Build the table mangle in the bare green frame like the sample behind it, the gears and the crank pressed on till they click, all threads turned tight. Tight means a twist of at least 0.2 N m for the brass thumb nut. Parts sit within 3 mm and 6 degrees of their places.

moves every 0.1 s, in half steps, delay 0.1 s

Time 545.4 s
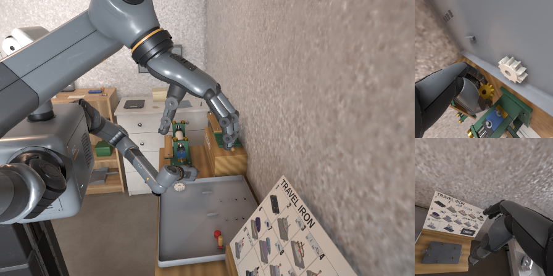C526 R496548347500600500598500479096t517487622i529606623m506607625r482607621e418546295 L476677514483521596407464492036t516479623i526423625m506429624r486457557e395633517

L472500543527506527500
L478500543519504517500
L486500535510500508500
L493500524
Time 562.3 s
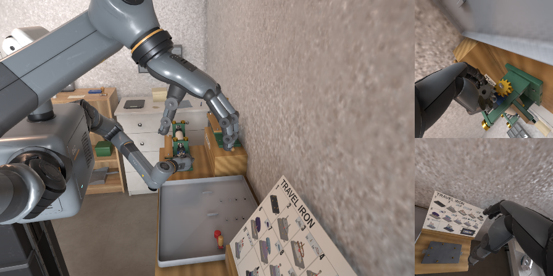C526 R496548347500600500598500479096t517487622i529606623m506607625r482607621e417546294 L470666525484502599404475485036t517479623i526424625m506429624r486457556e388628522

L495500520502500500500
L500500506
Lt505462486
L500500500
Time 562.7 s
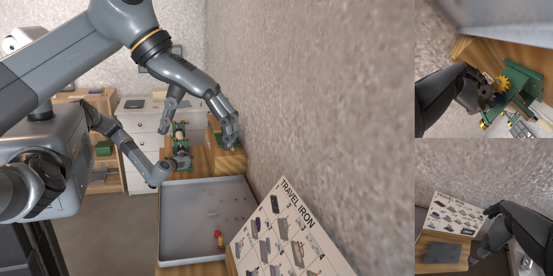C526 R496548347500600500598500479096t517487622i529606623m506607625r482607621e417546294 L470665529484500599405475485036t517479623i526424625m506429624r486457556e388625524

hold
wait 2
L500498500500500498500
L500498500498500496500
L500498500498500492500
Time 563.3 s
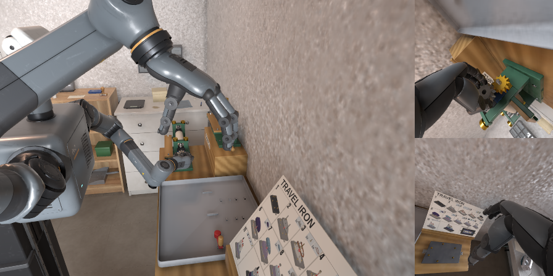C526 R496548347500600500598500479096t517487622i529606623m506607625r482607621e417546294 L470665529484500599404475485037t517479623i526424625m506429624r486457556e388625524

L498498500497500488500
L498498504498502490500
L498498508
L498498510500500498500
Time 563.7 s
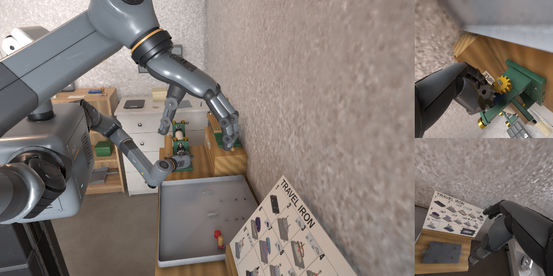C526 R496548347500600500598500479096t517487622i529606623m506607625r482607621e417546294 L470665529485503599403481486037t517479623i526424625m506429624r486457556e386625525

L497500512
L499500512
L499500512
L497500512
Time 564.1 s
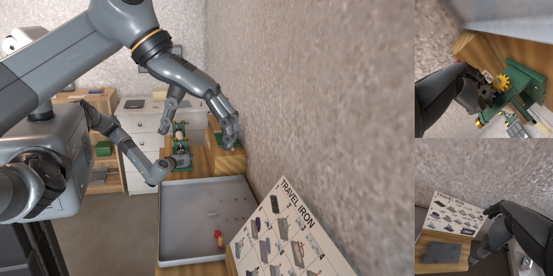C526 R496548347500600500598500479096t517487622i529606623m506607625r482607621e417546294 L469665531485503599403482486037t517479623i526424625m506429624r486457556e385624525

L497500512
L498498510
hold
hold
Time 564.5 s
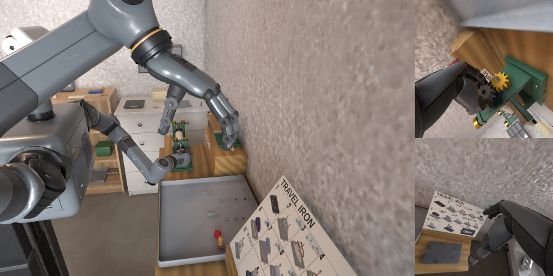C526 R496548347500600500598500479096t517487622i529606623m506607625r482607621e417546294 L469665534485503599403482486037t517479623i526424625m506429624r486457556e384622526

L500500500
L500500502
L500500504
L498500506
L498500508
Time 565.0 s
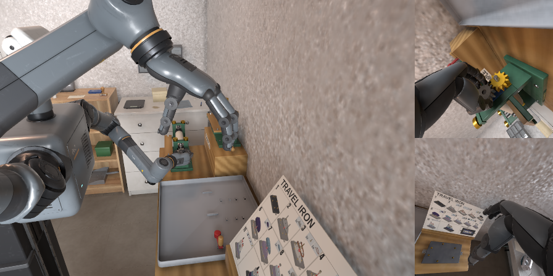C526 R496548347500600500598500479096t517487622i529606623m506607625r482607621e417546294 L469665534485503599403482486037t517479623i526424625m506429624r486457556e384622526

L498500510
L497500512
L497500516
L497502518
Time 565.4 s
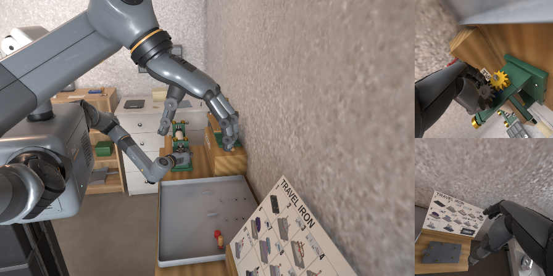C526 R496548346500600500598500479096t517487622i529606623m506607625r482607621e417546294 L469665535485503599403482486036t517479623i526424625m506429624r486457556e384621527

L497502522
L495500526
L495500530500498500500
R500498510 L494500534t504461485i498525494m500517494
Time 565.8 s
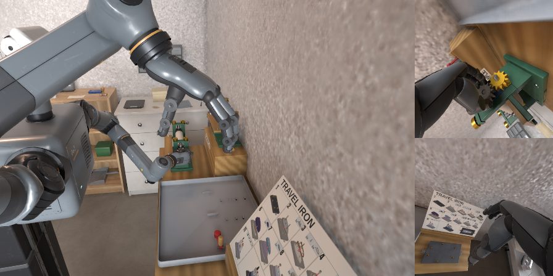C526 R496549345500600500598500479096t517487622i529606623m506607625r482607621e417546294 L469665535486504599403482487036t517479623i526424625m506429624r486457556e383621527

L492502538t505460485m500517494
L492502542t505459484m500518494
L490500544t505458483i498526493m500518493
L490502548
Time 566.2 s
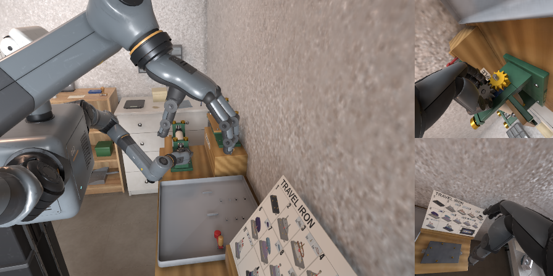C526 R496549345500600500598500479096t517487622i529606623m506607625r482607621e417546294 L469665536486504599402482487036t516479623i526424625m506430623r486457556e383620527

R497496518 L490502552
R497496516 L498504508500498500500t505456482i498527493m500519494 B500500500
Lt505456481
L497502512t506456481
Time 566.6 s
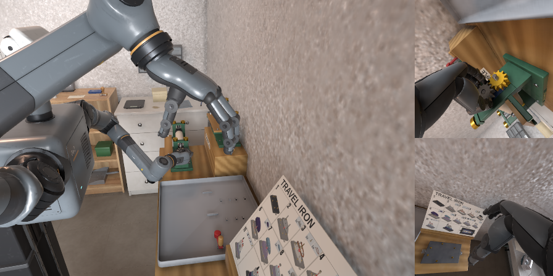C526 R496549346500600500598500479096t517487622i529606623m506607625r482607621e417546294 L469665536486504599402483486036t515479623i526425625m506430623r486457556e383621527

R498500502 L496500510
R498500498
L498500510
L496500508500496500500t505461485i498524493m500516494
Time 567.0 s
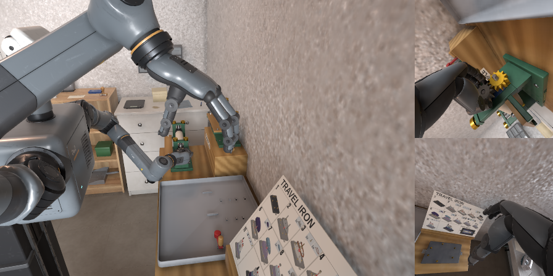C526 R496549346500600500598500479096t517487622i529606623m506607625r482607621e417546294 L469665536486504599402482487036t515479623i526424625m506430623r486457556e383621527

R498498506 L496498502502496500500t504467489i498520495m500513496
L498498496502496502500
L498498490t504466489i498521495m500514496
L499498488500496500500t504465488
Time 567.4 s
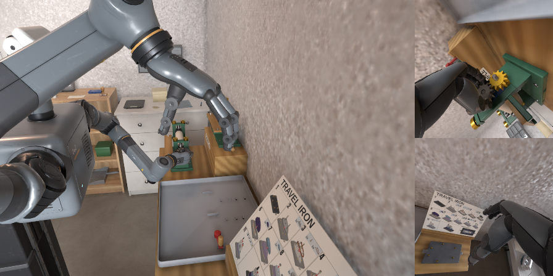C526 R496548347500600500598500479096t517487622i529606623m506607625r482607621e417546294 L469665536485503599403482485036t515480623i526424625m506430623r486457556e383622527

L499498488
hold
hold
L498498498500500500500
hold
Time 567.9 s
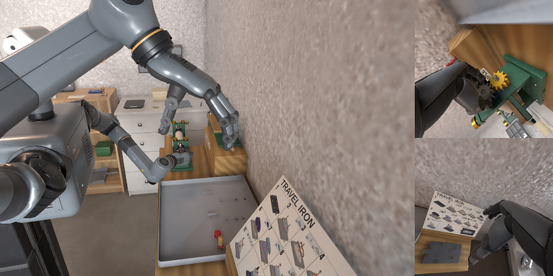C526 R496548347500600499598500479096t517487622i529606623m506607625r482607621e417546294 L469665535484503599403482485036t515480623i526424625m506430623r486457556e384622526

hold
hold
L500500500500500500500
hold
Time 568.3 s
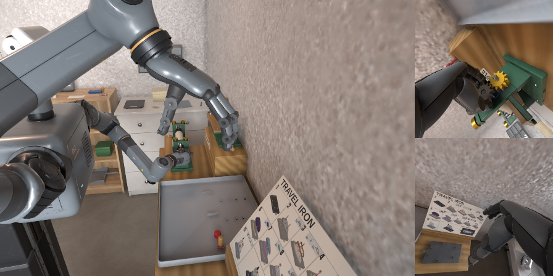C526 R496548346500600500598500479096t517487622i529606623m506607625r482607621e417546294 L469665535485504599403482486036t515480623i526424625m506430623r486457556e383622526

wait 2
Lt503471491i499517496m500512496
Lt501488498i499507499m500505499
Lt500501500i500499500m500499500
Lt500501500i500499500
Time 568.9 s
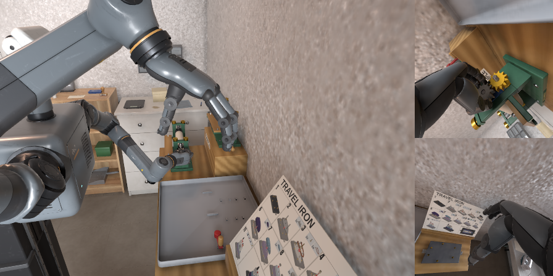C526 R496548346500600500598500479096t517487622i529606623m506607625r482607621e417546294 L469665535486504599403482487038t515481623i526424625m506430623r486457556e383622527

Lt500501500i500498500m500498500
Lt500501499i500498500m500498500
Lt501505500i500495500m500494501r500500501
Lt502509499i501492499m500489501r500501505
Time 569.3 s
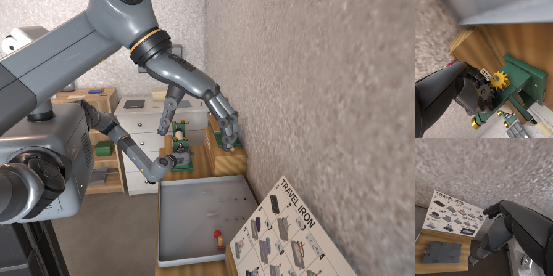C526 R496548346500600500598500479096t517487622i529606623m506607625r482607621e417546294 L469665535485503599403482486043t515483623i526421625m506427623r486457556e383622526

Lt502508500i501495500m500487501
Lt501502500i500499500m500493501r500501505
Li500503500m500500501r500501505
Lt500497501i500504500m500504501r500501505
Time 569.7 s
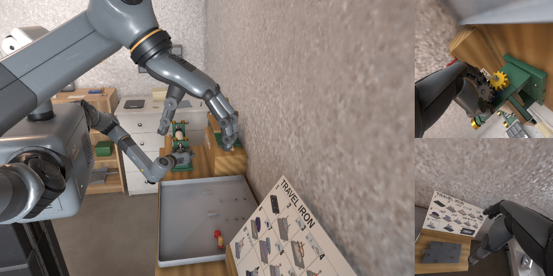C526 R496548346500600500598500479096t517487622i529606623m506607625r482607621e417546294 L469665535485504599403482486058t517490623i527416625m506415624r487458562e384622526

Lm500503500r500501504
Lt500499500
hold
L500500498
L501498482502496500500
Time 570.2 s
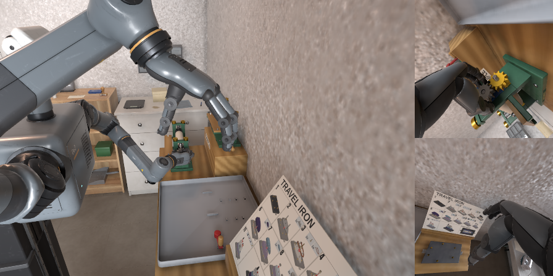C526 R496548346500600500598500479096t517487622i529606623m506607625r482607621e417546294 L469665535485504599403482486052t517488623i527419625m506419625r487460567e384622526

L504498464500496498500
L515500439490500494500
L526502415480502489500t500498500i500502500m500502500
L534502403469504483500t500492500i500505500m500508500
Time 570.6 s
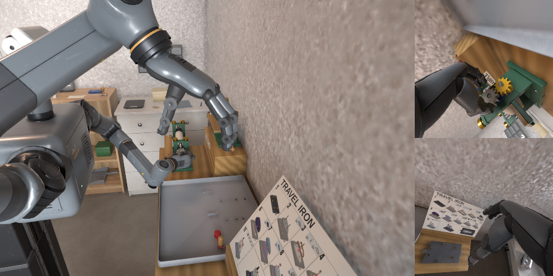C526 R496548346500600500598500479096t517487622i529606623m506607625r482607621e417546294 L471665525484508598402484486052t517488623i527419625m506419625r487460567e386626524

L539502400457506476500t500494500m500505500e523536469
L540502402453508472500i500505500m500505500e521532471
L542502402453508472500t500497500i500505500m500505500e520534467
L540504404453506474500t500497500i500505500m500504500e516536463
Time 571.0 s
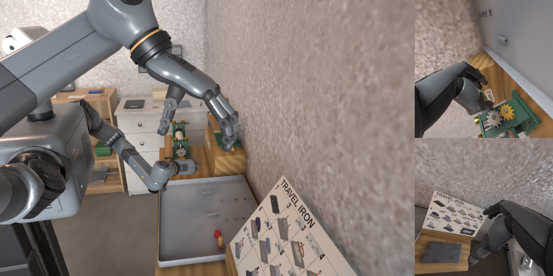C526 R496548346500600500598500479096t517487622i529606623m506607625r482607621e417546294 L480667504493540591400499493041t517482623i526425625m506425625r487460567e391635517

L540502404451506474500t500497500e514532463
L540504404451506476500t500498500m500502500e514530463
L542506404451508480500t501489498i500506499m500506498r500500498
L542506406451506486500t500499500i500501500m500501500r500500501
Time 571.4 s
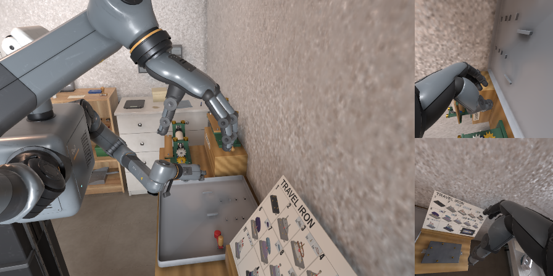C526 R496548346500600500598500479096t517487622i529606623m506607625r482607621e417546294 L489669482507570571401515495033t517479623i526429625m506429625r487460567e395642508

L542506406448506494500i500499500m500498500r500500501
L544506406446506502500r500500501e530522453
L544506406446506506500e534516455
L544506406446508508500
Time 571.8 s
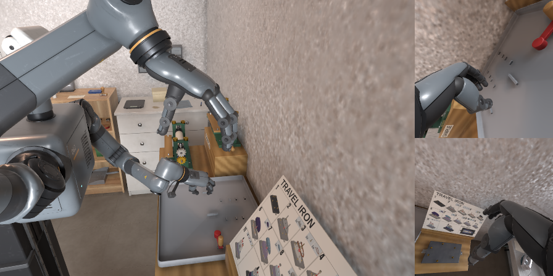C526 R496548346500600500598500479096t517487622i529606623m506607625r482607621e417546294 L499671460511591539401515492032t517477623i526429625m506429624r487460567e400648498

L544506408446508508500
L544508410446508510500
L544510410448506510500
L540516420454506508500
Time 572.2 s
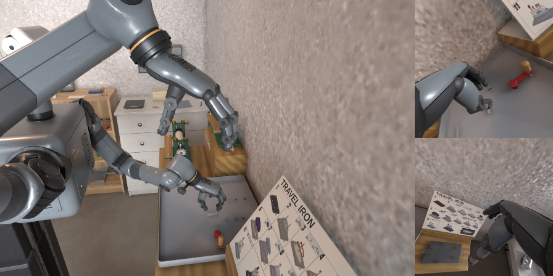C526 R496548346500600500598500479096t517487622i529606623m506607625r482607621e417546294 L508673439505600500400505494033t517478623i526429625m506429624r487460567e408651487

L533522433460506506500
L522528459474504503500
L509530484488500499500
L502522498
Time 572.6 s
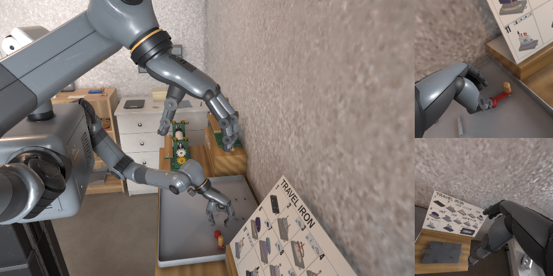C526 R496548346500600500598500479096t517487622i529606623m506607625r482607621e417546294 L514678425501597475400500496033t517478623i526429625m506428624r487460567e412652479

L500510502500500500500
hold
hold
L500500500
hold
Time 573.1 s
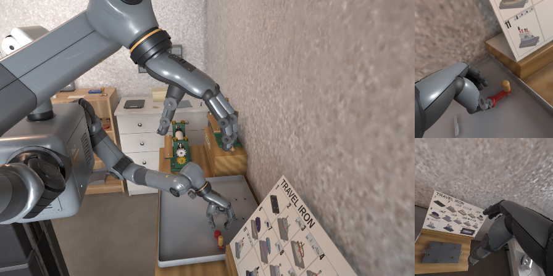C526 R496548346500600500598500479096t517487622i529606623m506607625r482607621e417546294 L514680425501597475400500496033t517478623i526429625m506429624r487460567e411652479

hold
L492498500500502500500
L486498501498504500500
hold
L496500502
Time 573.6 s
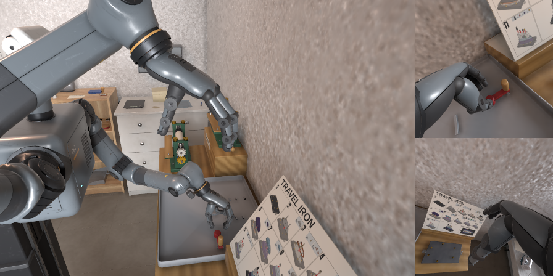C526 R496548346500600500598500479096t517487622i529606623m506607625r482607621e417546294 L513680425500597474400500497033t517478623i526429625m506429624r487460567e410652479

L498500500
hold
hold
L498510500
L498522500
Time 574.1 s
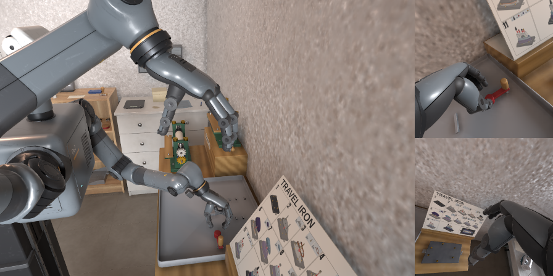C526 R496548346500600500598500479096t517487622i529606623m506607625r482607621e417546294 L512680425500597474400500498033t517478623i526429625m506429624r487460567e409652479

L498532500
L500538500500498500500
L500534500
L500524500e498500504
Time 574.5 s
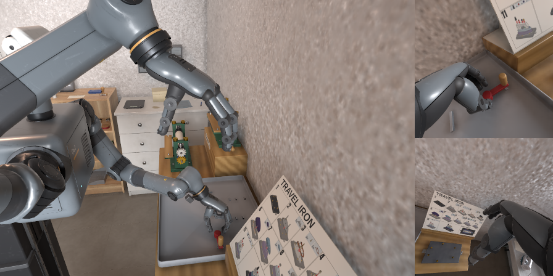C526 R496548346500600500598500479096t517487622i529606623m506607625r482607621e417546294 L512686426500597474400500497033t517478623i526429625m506428624r487460567e408653479

L500512498
L500504500
hold
Lt500497500i500503500m500502500
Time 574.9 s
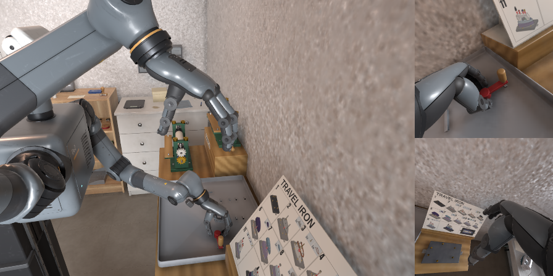C526 R496548346500600500598500479096t517487622i529606623m506607625r482607621e417546294 L512690425500597474400500497033t517478623i526429625m506429624r487460567e408653479

Lt500495500i500505500m500504500
Lm500504500
Lt500496500i500505500m500504500
Lt500497500i500505500m500504500
Lt500497500i500505500m500504500
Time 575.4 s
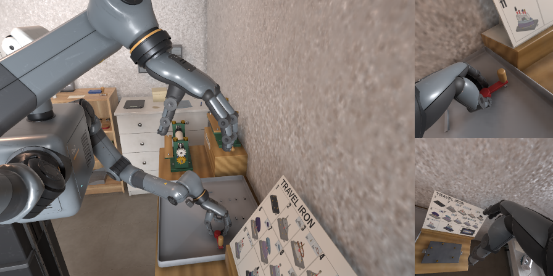C526 R496548346500600500598500479096t517487622i529606623m506607625r482607621e417546294 L512690425500597474400500497023t517473623i525434625m506433624r487460567e408653479

Lt500501500i500499500m500505500
Li500499500m500505500
Lt501491498i500506499m500503499r500500499
Lt503473491i499515495m500509495r500500497
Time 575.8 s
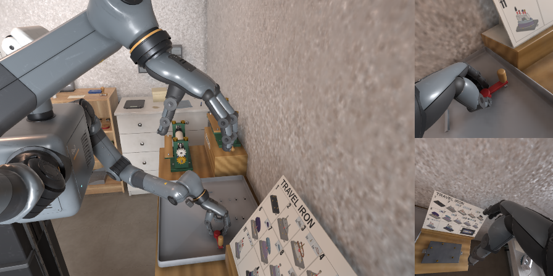C526 R496548346500600500598500479096t517487622i529606623m506607625r482607621e417546294 L512690425500597474400500497022t517474624i525435625m506437625r487460567e408653479

Lt503470489i499516495m500510494
Lt503470488i499515494m500512494r500500497
Lt504469488i499516494m500514494r500500497
Lr500500497
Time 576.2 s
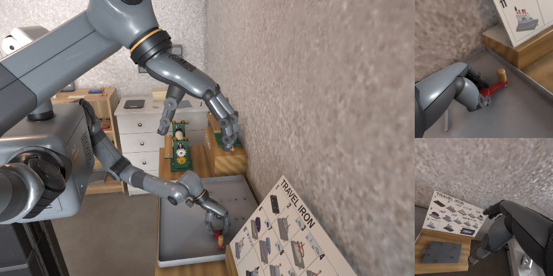C526 R496548346500600500598500479096t517487622i529606623m506607625r482607621e417546294 L512690425500597474400500497017t516470623i525437625m506437624r487460564e408653479

Lt505470488m500514493r500500497
L500498500r500500497
L500486500
L498470504502500500500i499517494r500499497
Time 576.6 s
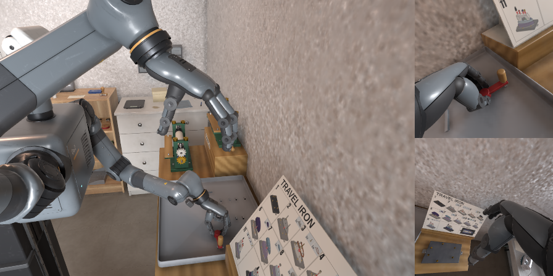C526 R496548346500600500598500479096t517487622i529606623m506607625r482607621e417546294 L512690425500597474400500497017t516470623i525437625m506436624r487460560e408653479

L491458516510498498500
L484456533518498497500
L471464559530496495500t506468486i499518493m500516492r500499499
L462476580540494492500t507465484i498520492m500518491
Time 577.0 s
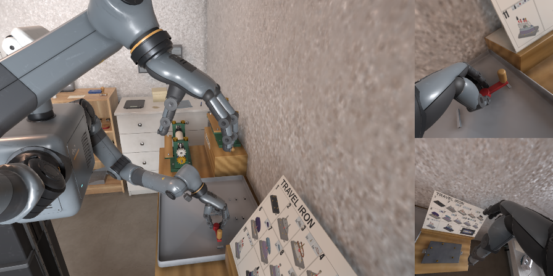C526 R496548346500600500598500479096t517487622i529606623m506607625r482607621e417546294 L510682429502598481400501496017t516470623i525437625m506436624r487459557e407653481

L456482590546494492500t507461481i498522491m500520490r500499499
L456484594548494492500t507460479i498524490m500521489
L456484594550494492500e470486553
L456484594550494492500e470482555
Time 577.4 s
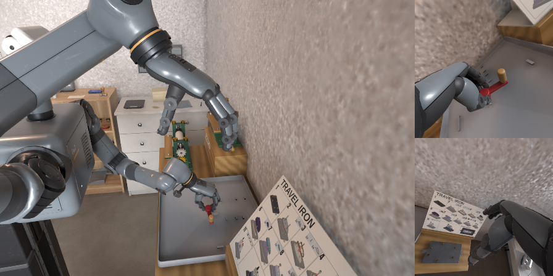C526 R496548346500600500598500479096t517487622i529606623m506607625r482607621e417546294 L502677449508599513401509493016t516469623i525437625m506436624r486458556e401652490

L458486594548494496500e470480551
L458488594548494500500e472478547
L458486594548494506500e476474545
L460486594546494512500
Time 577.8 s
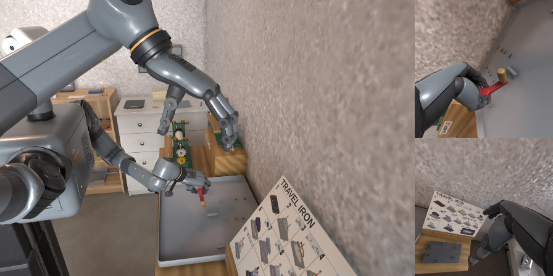C526 R496548346500600500598500479096t517487622i529606623m506607625r482607621e417546294 L493674470510587548401515493016t516469623i525437625m506436624r486457556e394647502

L462488594545494516500
L462488596545494520500
L460488596543494522500
L460488596543494524500e488464542
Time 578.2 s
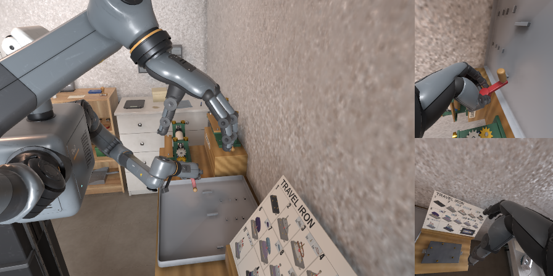C526 R496548346500600500598500479096t517487622i529606623m506607625r482607621e417546294 L484670492500567574400507493016t516469623i525437625m506436624r486457556e390641510

L460488596543492524500e488460540
L462490594543492522500e486462535
L466498583537494518500
L473508569527496515500
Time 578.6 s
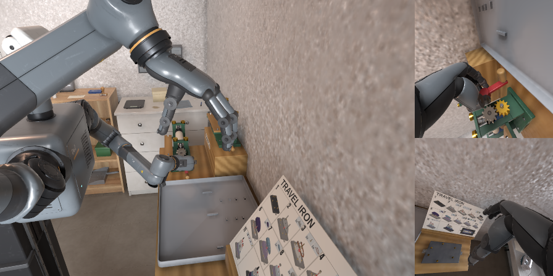C526 R496548346500600500598500479096t517487622i529606623m506607625r482607621e417546294 L475666513486539591401493488016t516469623i525437625m506436624r486457556e386633519

L484518545516498509500t507463482i498523490m500520489
L495522524t506470487i498520492m500517491r500499500
L500516510t506472489i498518493m500515492
L500508502
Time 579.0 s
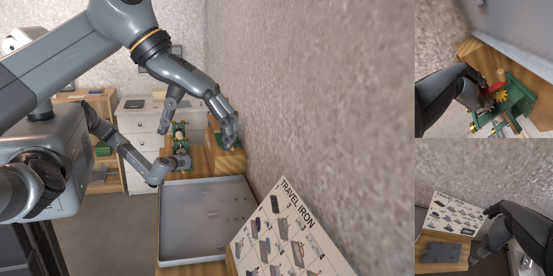C526 R496548346500600500598500479096t517487622i529606623m506607625r482607621e417546294 L471669524482525595402488485016t517469623i525437625m506436624r486457556e384630521

Lm500515493
L500500500
hold
hold
hold
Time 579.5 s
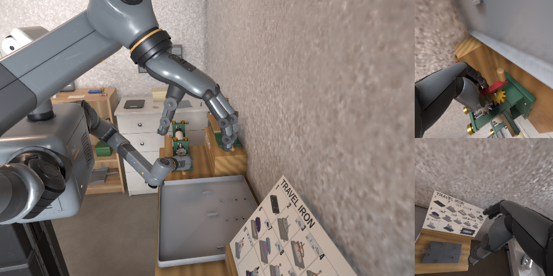C526 R496548346500600500598500479096t517487622i529606623m506607625r482607621e417546294 L471670525482525595402488485017t518470623i525437625m506437624r486457556e383630521

L498502500
L498506500498502502500
L498510500498502504500
L498510500498502504500
L498512500498502502500t503471488
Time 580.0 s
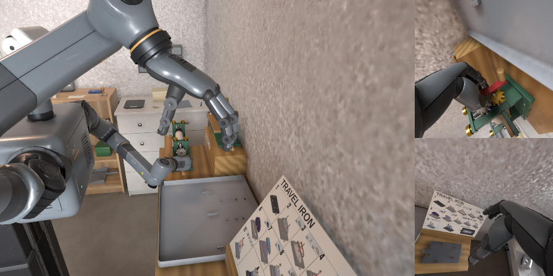C526 R496548346500600500598500479096t517487622i529606623m506607625r482607621e417546294 L471671525483526595402486486017t518470623i525437625m506437624r486457556e383630521

L498512502498502502500
L498510502498504502500t503469487i498519492
L498510502498504504500t504465484i498521491m500517491
L498510502t506462481i498523490m500520489
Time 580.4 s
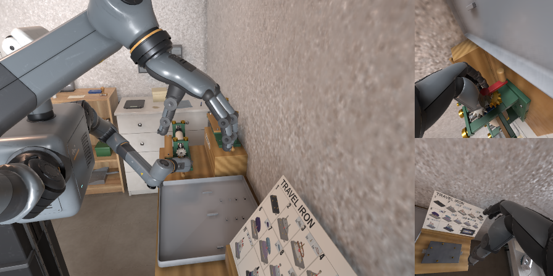C526 R496548346500600500598500479096t517487622i529606623m506607625r482607621e417546294 L470674525484527595402484488017t517470623i525437625m506437624r486457556e382630521

L498510504498502502500t506460480i498524490m500521489
L498508504t507460480
L498504508
L498500510
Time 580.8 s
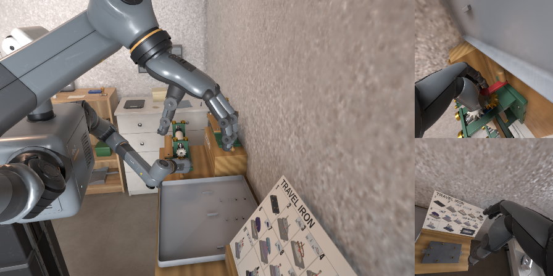C526 R496548346500600500598500479096t517487622i529606623m506607625r482607621e417546294 L470676526485528595402483490016t516469623i525437625m506437624r486457556e381629522

L497498512
L497500512
L500500508
hold
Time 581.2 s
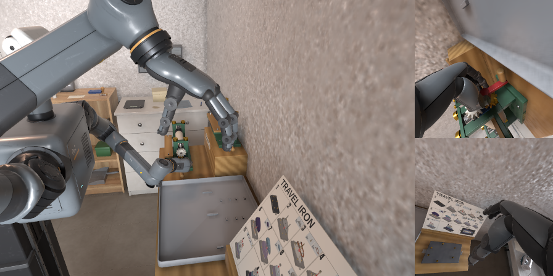C526 R496548346500600500598500479096t517487622i529606623m506607625r482607621e417546294 L470676528485528595402483490016t516469623i525437625m506437624r486457556e380628522

L500498500
hold
hold
L500500502t508456476i498527488m500523487
L500500504t509455474i498527487m500524486
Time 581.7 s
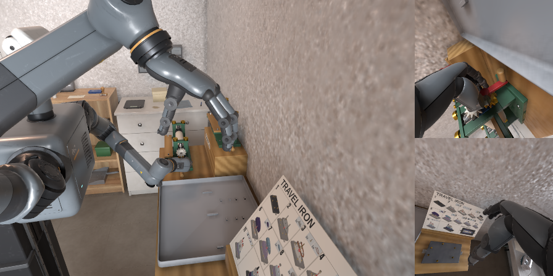C526 R496548346500600500598500479096t517487622i529606623m506607625r482607621e417546294 L470676529485528595402483490016t516469623i525437625m506437624r486457556e380628523

L498500506
L498500506i498528487
L498500510
L497500514
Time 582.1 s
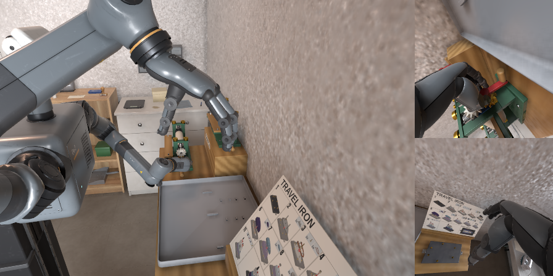C526 R496548346500600500598500479096t517487622i529606623m506607625r482607621e417546294 L469676529485528595402483490016t516469623i525437625m506437624r486457556e380627523

L497500516
L497500518
L497500522
L495500528502498502500
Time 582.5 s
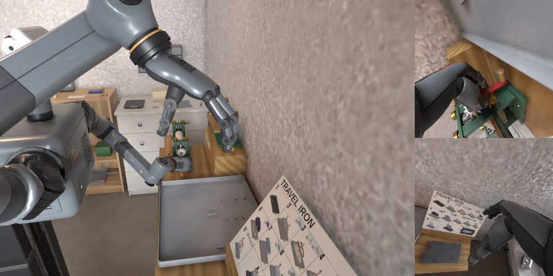C526 R496548345500600500598500478096t517487622i529606623m506607625r482607621e417546294 L469676530486529595402483491016t516469623i525437625m506437624r486457556e379627523

R500498508 L495500532
R500498510 L492500536t508454473i498527488m500523488
L492500538e498482510
L492500542
